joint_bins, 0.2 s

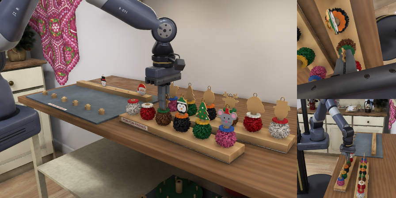R joints 62 49 72 0 60 -132, 311 -465 93, 0 1 -100, -94 33 0, 2. Torso joints 518. Base. Camera -411 -767 348, 86 42 -29, 43 -90 -3

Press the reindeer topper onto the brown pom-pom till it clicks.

128 128 128 128 127 128 47 128 128 128 128
